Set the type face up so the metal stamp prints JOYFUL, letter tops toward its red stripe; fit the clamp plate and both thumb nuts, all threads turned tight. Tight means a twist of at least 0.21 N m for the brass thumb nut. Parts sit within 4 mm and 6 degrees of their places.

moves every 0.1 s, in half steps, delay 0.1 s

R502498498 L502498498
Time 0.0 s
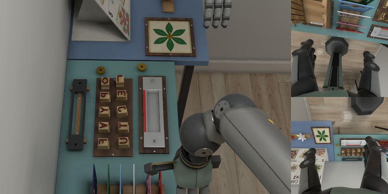C557 R550720470501600500509500400126t500425645i523574647m500574647r477574647e626640472 L532740351501600500491500600126t500576645i523426647m500426647r477426647e573648289

Ri500503499r500503499
Ri500511495r500511495
Ri500517491r500517491
Ri500519489r500519489
Ri500516489r500516489
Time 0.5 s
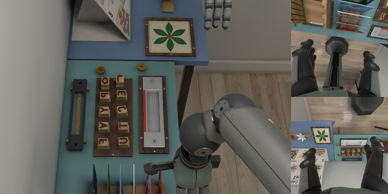C557 R550720470501600500509500400126t500425645i523586641m500574647r477586641e626640472 L532740351501600500491500600126t500576645i523426647m500426647r477426647e573648289

Ri500512491r500512491
Ri500508493r500508493
Ri500505496r500505496
hold
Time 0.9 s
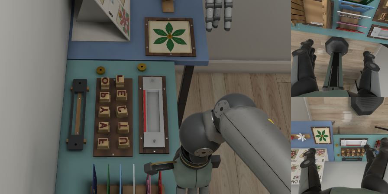C557 R550720470501600500509500400126t500424645i523601630m500574647r477601630e626640472 L532740351501600500491500600126t500576645i523426647m500426647r477426647e573648289

B505500500
B516500500
B527500500
B532500500
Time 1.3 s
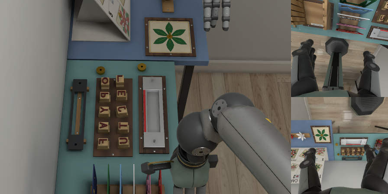C557 R547719470500600500509500400126t500424645i523603629m500574647r477603629e623639472 L529739351500600500491500600126t500576645i523426647m500426647r477426647e570648289

B529500500
B518500500
hold
hold
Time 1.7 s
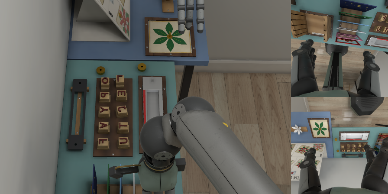C557 R533721468502600500509500400126t500424645i523603629m500574647r477603629e611640471 L515741350502600500491500600126t500576645i523426647m500426647r477426647e558648288

hold
hold
hold
hold
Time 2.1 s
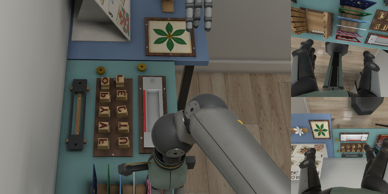C557 R536719469500600500509500400126t500424645i523603629m500574647r477603629e612640471 L518739350501600500491500600126t500576645i523426647m500426647r477426647e559648288

hold
hold
hold
hold
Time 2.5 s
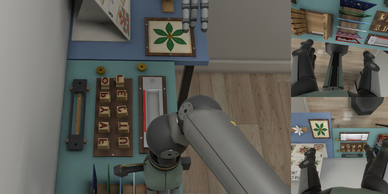C557 R535720469501600500509500400126t500424645i523603629m500574647r477603629e611640471 L517740350501600500491500600126t500576645i523426647m500426647r477426647e558648288

hold
R500500500
R504500503498498502500
R507500505495496503500
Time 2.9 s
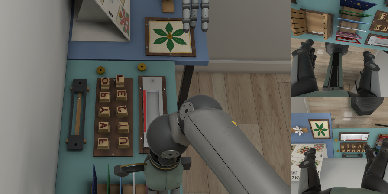C557 R535720469501600499510499400126t500424645i523603629m500574647r477603629e611640471 L517740350501600500491500600126t500576645i523426647m500426647r477426647e558648288

R511502508493496503500
R510502510493494505500
R510506512491492504500
R511508514491490504500e513526525
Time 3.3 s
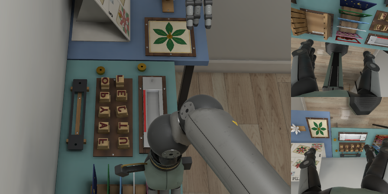C557 R537721471498600494514494401126t500424645i523603629m500574647r477603629e615642474 L518740350501600500491500600126t500576645i523426647m500426647r477426647e558648288

R511512516489490506500
R511514514486488508500
R512518513486486509500e521540529
R512520511486484511500e518548532
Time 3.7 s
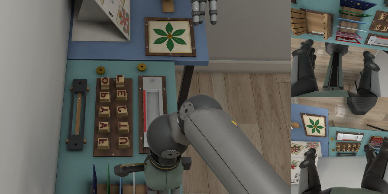C557 R539724475494599484523486404126t500424645i523603629m500574647r477603629e619648479 L517740350501600500491500600126t500576645i523426647m500426647r477426647e558648288

R511526508484480511500e516552534
R507530505483478513500e512554533
R502534498483476515500e508560532
R499536494483472515500e502562531
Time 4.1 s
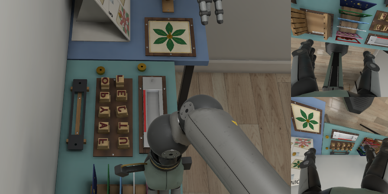C557 R540730476488595470539477411126t500424645i523603629m500574647r477603629e624660486 L517740350501600500491500600126t500576645i523426647m500426647r477426647e558648288

R496538487482470517500e497564528
R492538480482468519500e493568527
R485538473482464521500e485570526
R480538466483462523500e475568522
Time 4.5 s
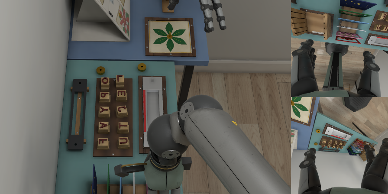C557 R538739473485587454562472427126t500424645i523603629m500574647r477603629e625674492 L517740350501600500491500600126t500576645i523426647m500426647r477426647e558648288

R476538457485460526500e468568518
R473532450487458526500e460566515
R468528443486454528500e449560510
R465524438488454530500e444558505
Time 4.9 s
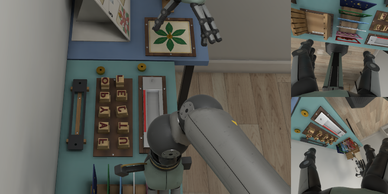C557 R532747463486578439586480454126t500424645i523603629m500574647r477603629e619689497 L517740350501600500491500600126t500576645i523426647m500426647r477426647e558648288

R464518434490452531500e438548502
R462512432492450533500e431538499
R463508430493450533500
R463498428495450536500
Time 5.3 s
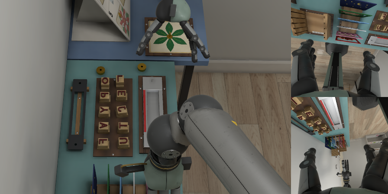C557 R523751449493570429600500490126t500424645i523603629m500574647r477603629e606699497 L517740350501600500491500600126t500576645i523426647m500426647r477426647e558648288

R465496428497450536500e427510486 Le499500506
R466490432501450537500e428500482
R465482430504444542500e421488476
R470480435505446538500e426476471
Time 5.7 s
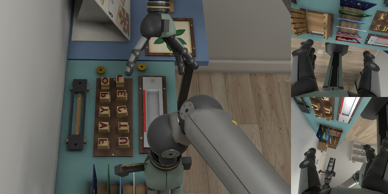C557 R515750434502569427592527528126t500424645i523603629m500574647r477603629e591702494 L517740350501600500491500600126t500576645i523426647m500426647r477426647e559647288

R472478446507450536500e434468471
R474472454509452536500e441462470
R477470461510454534500e444454465
R478468469512454533500e452446466
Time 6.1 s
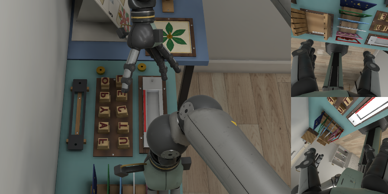C557 R509746423509574434565546561126t500424645i523603629m500574647r477603629e577695489 L517740350501600500491500600126t500576645i523426647m500426647r477426647e559647288

R478466475514456531500e456440463
R481466484517460530500e465438462
R481470494519462528500e474438464
R478474506522466525500e475438460
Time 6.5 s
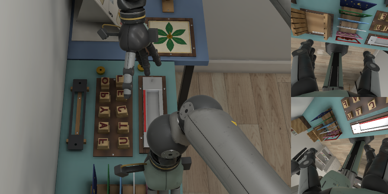C557 R503739419511583446530549582126t500424645i523603629m500574647r477603629e568683482 L517740350501600500491500600126t500576645i523426647m500426647r477426647e559647288

R478482520526470521500e479438459
R477490534529476520500e488444465
R479496545529482516500e492450468
R481504553528488512500e494458470
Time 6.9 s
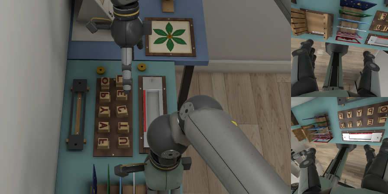C557 R498737426507594465504535594126t500424645i523603629m500574647r477603629e565670474 L517740350501600500491500600126t500576645i523426647m500426647r477426647e559647288

R483508558527494507500e493466472
R487508558527496507500e494472476
R489506557526498505500e494476478
R492504553524500505500e494480480
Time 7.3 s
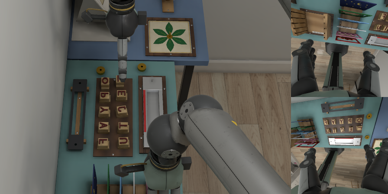C557 R494739439503599485497515599126t500424645i523603629m500574647r477603629e565662469 L517740350501600500491500600126t500576645i523426647m500426647r477426647e559648288

R494502550522500504500e495484483
R495502546518500503500e495488485
R497498538514500503500e494490487
R500498531512500500500e494492489
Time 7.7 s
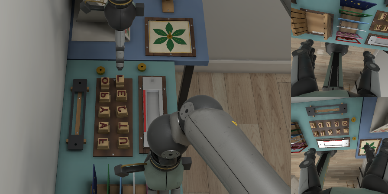C557 R492740451500600499497501600126t500424645i523603629m500574647r477603629e565658466 L517740350501600500491500600126t500576645i523426647m500426647r477426647e559648288

R502498521510500500500e494494491
R502498511506500501500e495496493
hold
hold
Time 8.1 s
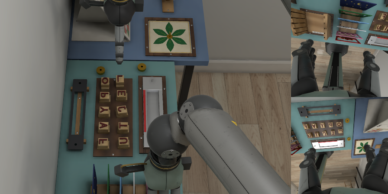C557 R491740455500600505497495600126t500424645i523603629m500574647r477603629e565656465 L517740350501600500491500600126t500576645i523426647m500426647r477426647e559647288

R502496498
hold
R502504498t500502500m500498500
R503532496t500506500m500495500
R503566496t500508500m500492500
R502594498t500510500m500490500
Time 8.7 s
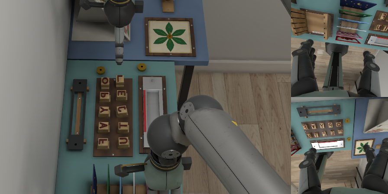C557 R491743455500600505497495600126t500427645i523603629m500571647r477603629e564658466 L517740350501600500491500600126t500576645i523426647m500426647r477426647e559647288

R500610498t500510500m500490500e476560518
R500614498t500509500m500490500e475574522
R503608496t500507499m500489499e478576520
R505588497t500506499m500489499e481570515
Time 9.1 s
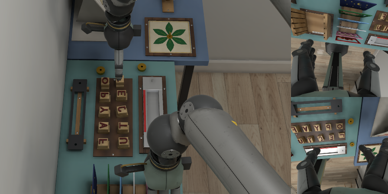C557 R491766455500600505497495600103t500439646i523603629m500559647r477603629e560670470 L517740350501600500491500600126t500576645i523426647m500426647r477426647e559648288

R503562496t500506500m500489500e486550508
R502532498t500507500m500490500
Rt500508500m500489500
Rt500509500m500489500
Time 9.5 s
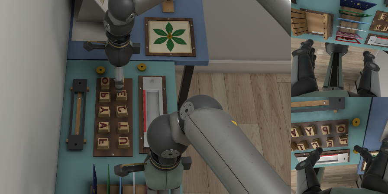C557 R492781455500600505497495600083t500445645i523603629m500545647r477603629e557681472 L517740350501600500491500600126t500576645i523426647m500426647r477426647e559647288

Rt500509499m500488500
R502498498t500509499m500488500
Rt500509500m500490500
Rt500509500m500495500
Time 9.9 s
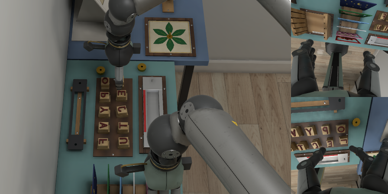C557 R492781455500600505497495600060t500455645i523603629m500532647r477603629e558681473 L517740350501600500491500600126t500576645i523426647m500426647r477426647e559648288

R503496496t500510500m500497500
Rt500511500
Rt500504500
Rt500508498i500497502m500485496r500497502
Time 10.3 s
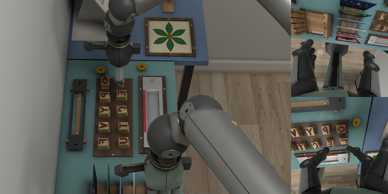C557 R492781455500600505497495600044t500465645i523603629m500526646r477603629e558681473 L517740350501600500491500600126t500576645i523426647m500426647r477426647e559648288

Rt500501500i500500501m500499500r500500501
Rt500504501r500501499
R504502511502498500500t500503500m500500501r500501499
R506510530t500503501i500501499m500504501r500501499
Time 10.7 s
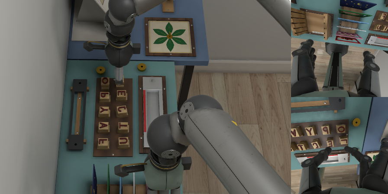C557 R492781455500600505497495600035t500469645i523601630m500522646r477602630e558681473 L517740350501600500491500600126t500576645i523426647m500426647r477426647e559648288

R506518530500498500500t500502500
R504520513
R502526500e495526503
R500536498e493532503
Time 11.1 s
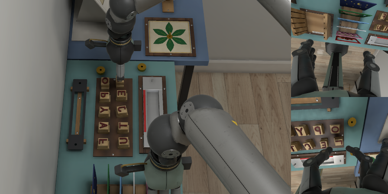C557 R492785460500600505495495600035t500472645i523602629m500525647r477602629e559683474 L517740350501600500491500600126t500576645i523426647m500426647r477426647e559648288

R502540498
R500534498
R500526498e494522499
R502514498m500499500e498520502
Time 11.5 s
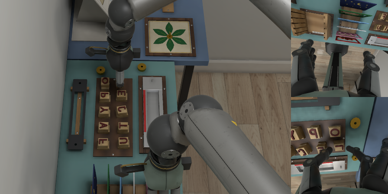C557 R492793460500600506495494600036t500472645i523602629m500526647r477602629e557688474 L517740350501600500491500600126t500576645i523426647m500426647r477426647e559647288

R504506499t500504500m500496500e500514502
Rt500505500m500495500
Rt500505500m500495500
Rt500505500m500495500
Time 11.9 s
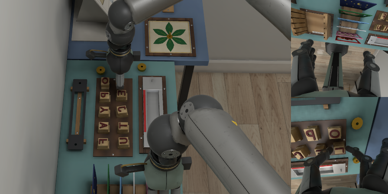C557 R492796460500600506495494600030t500475645i523602629m500523647r477602629e557691475 L517740350501600500491500600126t500576645i523426647m500426647r477426647e559648288

Rt500503499i500500501m500495498r500500501
Rt500510497i500497503m500484494r500497503
Rt500517494i500494505m500475489r500494505
Rt500517493i500494505r500494505
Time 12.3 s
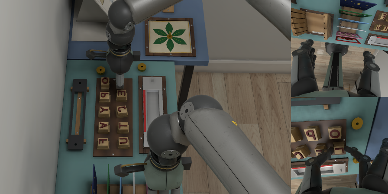C557 R492796460500600506495494600023t500478645i523602629m500519646r477602630e557691475 L517740350501600500491500600126t500576645i523426647m500426647r477426647e559648288

R502478498i500494505r500494505
R502450498t500515494i500494505m500478491r500494505
R516438479500516502500t500514495i500493505r500493505
R536446450500544502500i500493505m500479492r500493505
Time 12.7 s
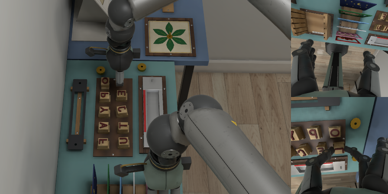C557 R492791460500600505495495600021t500479644i523595636m500518646r477595636e558689475 L517740350501600500491500600126t500576645i523426647m500426647r477426647e559648288

R546462432500566500500i500493504r500494504
R548484432500578498500i500494504r500494504
R546496434500584500500t500513495i500495503m500480492r500496502e491496492
R543500435498586500500i500496502e492486490
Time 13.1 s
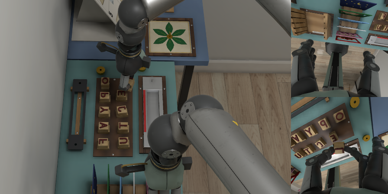C557 R500783448501600505539494592021t500479644i523587641m500518646r477587641e560688477 L518740350501600500491500600126t500576645i523426647m500426647r477426647e559648288

R543500439498586500500t500512496i500498501e492490490
R545500437498588500500i500498501m500481493r500497501
R546502432498588502500e489506492
R551508428498584500500i500498501r500496502e486496487
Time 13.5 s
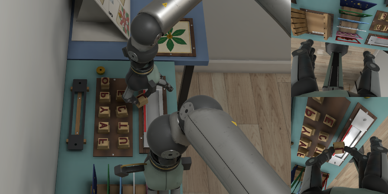C557 R510783434504600503587495549022t500479644i523583643m500518646r477584642e559687476 L517740350501600500491500600126t500576645i523426647m500426647r477426647e559648288

R543522439498566500500r500495502e483498484
R526538462500538500500
R513536484500516500500i500499500
R505518495m500482493
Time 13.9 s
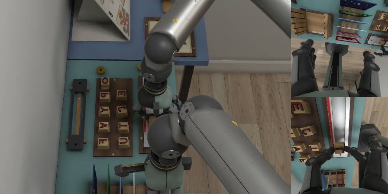C557 R518788421505600501600495504022t500479644i523581644m500518646r477578645e556687473 L517740350501600500491500600126t500576645i523426647m500426647r477426647e559647288

Ri500498500
Ri500497501
hold
hold
